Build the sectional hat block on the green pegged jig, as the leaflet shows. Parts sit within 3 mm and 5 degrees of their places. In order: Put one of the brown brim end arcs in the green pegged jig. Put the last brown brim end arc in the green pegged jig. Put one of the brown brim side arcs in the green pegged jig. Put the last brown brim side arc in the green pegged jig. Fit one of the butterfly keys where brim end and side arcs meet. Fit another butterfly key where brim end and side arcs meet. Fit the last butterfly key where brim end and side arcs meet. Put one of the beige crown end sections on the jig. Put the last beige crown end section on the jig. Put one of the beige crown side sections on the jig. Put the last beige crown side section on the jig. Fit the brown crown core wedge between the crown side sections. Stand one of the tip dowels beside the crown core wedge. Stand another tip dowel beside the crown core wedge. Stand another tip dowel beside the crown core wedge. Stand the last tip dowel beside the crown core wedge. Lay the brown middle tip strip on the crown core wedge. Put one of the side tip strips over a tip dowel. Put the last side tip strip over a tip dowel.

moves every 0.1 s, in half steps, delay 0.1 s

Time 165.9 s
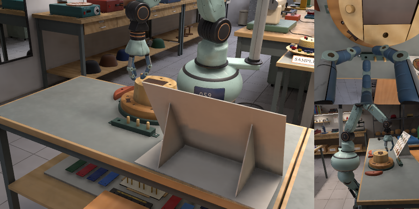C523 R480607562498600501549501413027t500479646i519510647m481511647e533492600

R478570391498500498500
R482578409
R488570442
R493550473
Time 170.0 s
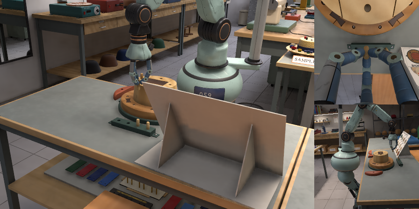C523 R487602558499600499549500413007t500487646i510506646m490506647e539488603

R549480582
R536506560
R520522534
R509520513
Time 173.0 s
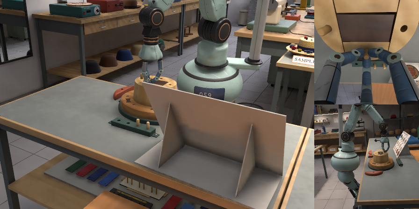C523 R495610571499600498550499413008t500487647i510506646m490506647e543485608

Rt500496500i504502500m496502500
Rt500492500i508505500m491505500
Rt500494500m492505500
Rt500496500i505503500m495503500
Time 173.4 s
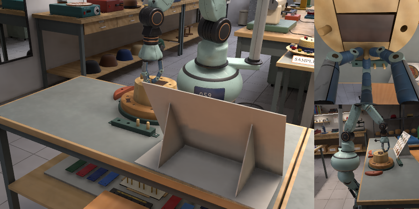C523 R495610571499600498550499413020t500481647i515509646m484509647e543485608

hold
hold
hold
R500490500
R500476500
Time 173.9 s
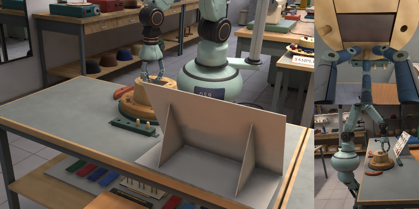C523 R495610571499600499550499413027t500479647i519511646m481511647e543485608

R496468483
R487468452
R480488421
R475518401502500498500
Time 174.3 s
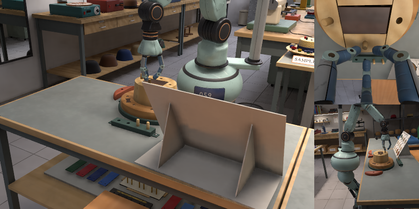C523 R493603564498600498550499413027t500479647i519511646m481511647e543486606

R471544396
R471560396500502498500
R478568409
R482576428
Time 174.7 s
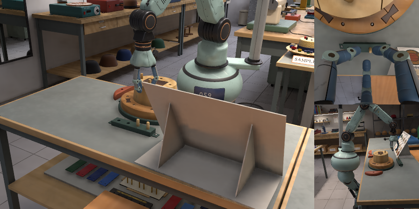C523 R487613542500600501549500413027t500479647i519511646m481511647e532499589

R487570452
R495554475
R497532492
R500514500
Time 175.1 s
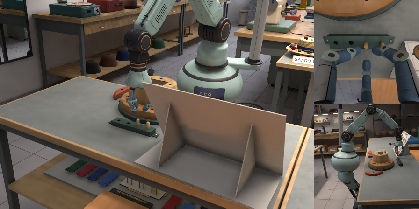C523 R485626533500600500549500413027t500479647i519511646m481511647e528508582

R500504502500500500500
R500500500
hold
R500504500
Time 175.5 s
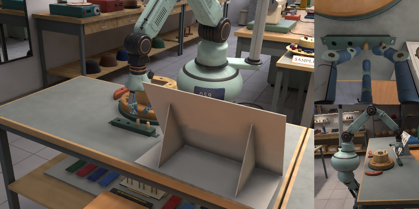C523 R484627533500600500549500413027t500479647i519511646m481511647e528509582

R498516500
R496528500
R496540500
R500538500
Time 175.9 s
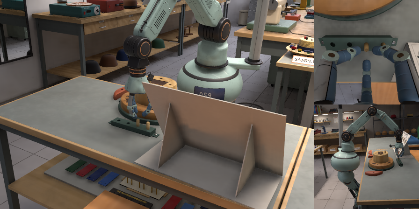C523 R484632533500600500549500413027t500479647i519511646m481511647e526512580

R500528500
R500514500
R500506500
hold
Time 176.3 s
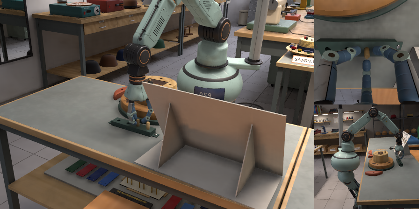C523 R484637533500600500549500413027t500479647i519511646m481511647e525514579

hold
Rt500505500i496498500m505497500
hold
Rt500505500i496498500m505497500
Rt500505500i496497500m505497500
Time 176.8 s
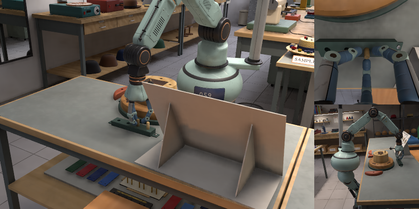C523 R484637533500600500549500413019t500483647i516509647m485509647e525514579

Rt500505500i496497500m505497500
Rt500505500i496497500m505497500
Rt500505500i495498500m506497499
Rt500501499i498499499m503498498
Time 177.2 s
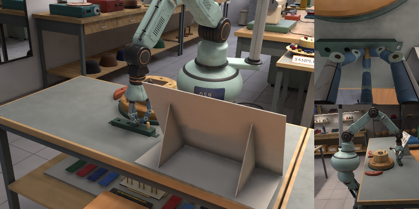C523 R484637533500600500549500413009t500488647i512507647m489506648e525514579

Rt500504497i494497496m507496496
Rt500506496i492496495m508495495
R500494500t500506497i493496496
R500484500
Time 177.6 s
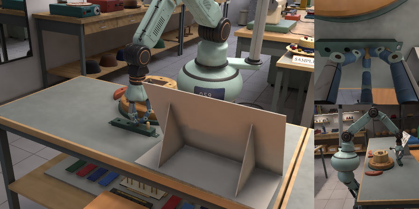C523 R484637533500600500549500413007t500489646i511506646m490505647e525514579

R502470500t500505498
R502450502
R509434507
R521418512
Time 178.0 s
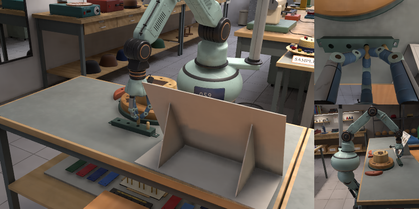C523 R484628533500600500549500413007t500489646i512506646m490505647e528508582

R534416522
R548422535
R557432546
R560444557
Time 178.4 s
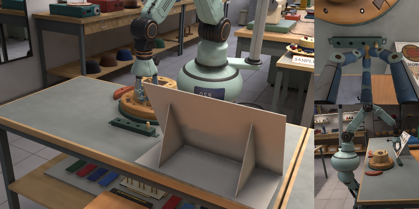C523 R493611539500600499549500413007t500489646i512506646m490505647e539494593

R557454569
R552464576
R545472585
R536480592
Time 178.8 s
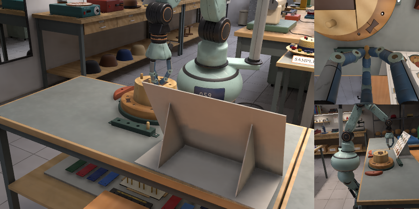C523 R505602554500600499549500413007t500489646i512506646m490505647e550483607

R524488597
R509494602
R497500602
R487508599
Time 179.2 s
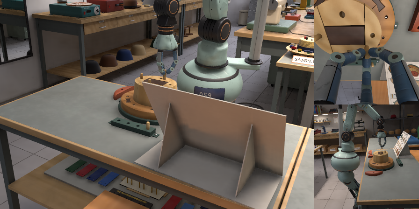C523 R510599576500600499549499413007t500489646i512506646m490505647e557478620

R485514581
R486516557
R491514531
R497508514
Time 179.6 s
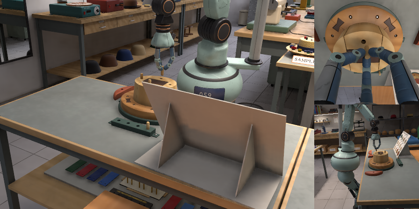C523 R507602591500600499549499413007t500489646i512506646m490505647e558478623

hold
hold
hold
hold
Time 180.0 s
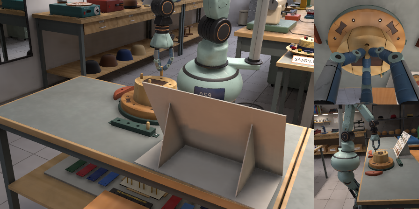C523 R507603592500600500549500413007t500489646i512506646m490505647e558478623

R500500500498498500500
R500502500496498502500
hold
R500504500498498502500
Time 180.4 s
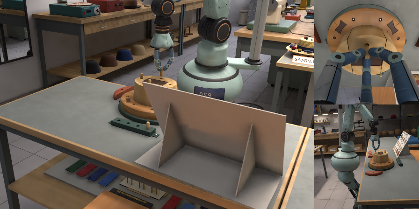C523 R507603592499600498550499413007t500489646i512506646m490505647e558477623

R500508500498498500500
R500510500
R500510500498500500500
R500508500
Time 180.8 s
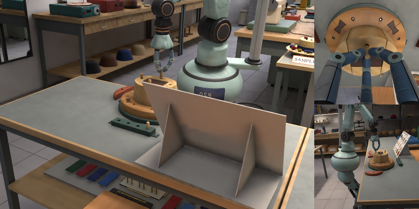C523 R507605592500600497551498414007t500489646i512506646m490505647e557478622

R502506502
R500506500
R500506500
R500508500
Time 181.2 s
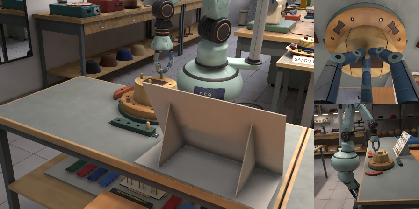C523 R507606592499600497551497414007t500489646i512506646m490505647e556478622

R500510500
R500510500
R500510500
R500510500
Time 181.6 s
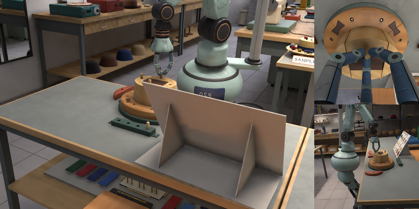C523 R507608592500600497551498414007t500489646i512506646m490505647e554478620

R500510500
R500508500
hold
hold
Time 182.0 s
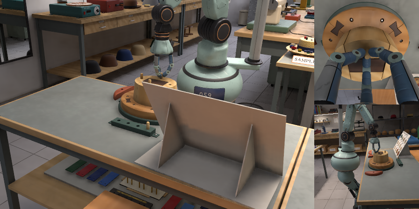C523 R507610592499600497551498414007t500489646i511506646m490505647e553479620

hold
Rt500503499i497498498m504498498
Rt500499500i499500500m501500500
Rt500498500i502501500m498501500
Rt500496500i504502500m496502500
Rt500491500i508505500m491505500
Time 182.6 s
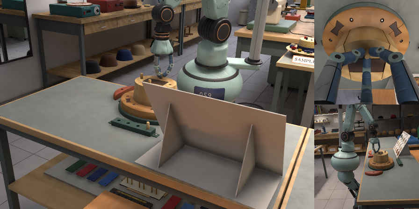C523 R507610592499600497551498414011t500487647i513507647m489506647e553479620

Ri506504500m492505499
Rt500495500i503502500m495503500
hold
hold
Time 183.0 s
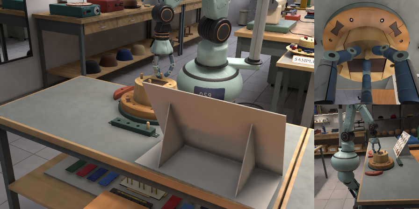C523 R507610592499600497551498414027t500479647i519510646m481511647e553479620

hold
R500488500
R500466500
R497454474
R488456426502500500500
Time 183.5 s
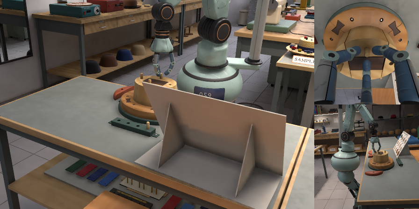C523 R507605591499600497551497414027t500479647i519510646m481511647e557478622

R478470387
R474490366502502498500
R475508362
R475522362500500500500
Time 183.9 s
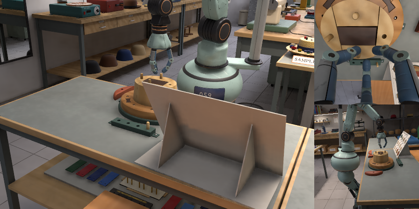C523 R502600567500600499550499413027t500479647i519510646m481511647e549483610

R476538367500500500500
R476554371500502500500
R478574385
R482592409
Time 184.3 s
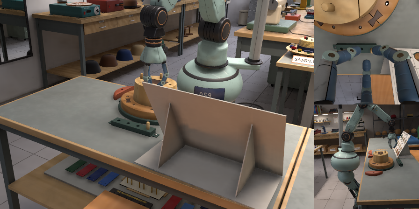C523 R496609538500600501549501413027t500479647i519510646m481511647e538497589

R488590440498500500500
R495572471
R499546490
R498520498
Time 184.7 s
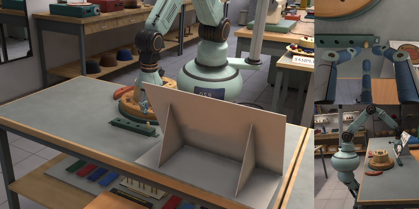C523 R494626527500600501549501413027t500479647i519510646m481511647e533508579

hold
hold
hold
R498512502
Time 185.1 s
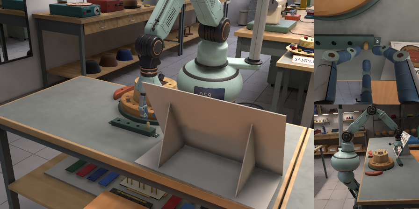C523 R494627527500600500549500413027t500479647i519510646m481511647e533508579

R496524500
R498534500500502500500
R500540500
R500534500
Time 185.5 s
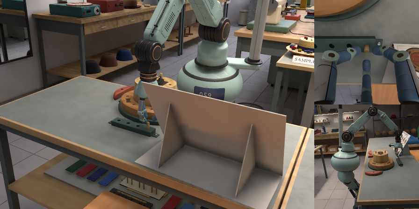C523 R494634527500600500549500413027t500479647i519510646m481511647e531512577

R500522500
R500510500
hold
hold
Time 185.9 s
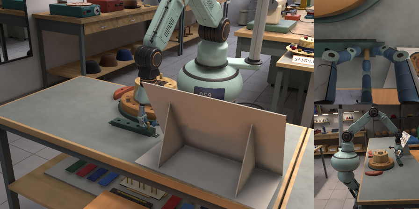C523 R494637527500600500549500413027t500479647i519510646m481511647e530513576

Rt500505500i496498500m505497500
hold
Rt500505500i496498500m505497500
Rt500505500i496498500m506497499
Rt500505500i496498500m505497499
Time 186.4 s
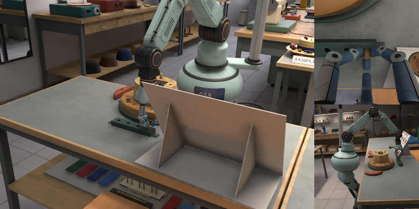C523 R494637527500600500549500413015t500485647i514508647m487507647e530513576

Rt500505500i496498500m505497500
Rt500505500i496498500m504498500
Rt500502499i498499499m502499499
Rt500504497i494496496m506496496
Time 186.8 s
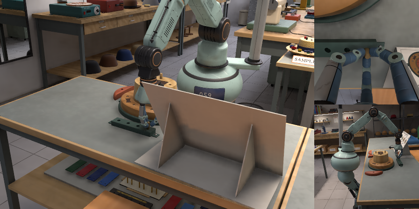C523 R494637527500600500549500413009t500489647i512507647m490506647e530513576

Rt500505496i493495495m507496495
R500494500t500505497i493496496
R500484500
R500466502
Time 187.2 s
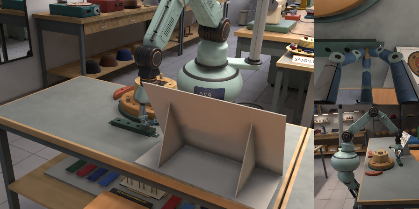C523 R494635527500600500549500413007t500489646i512506646m490505646e530512576

R502446504
R508430515
R516420534
R523416551
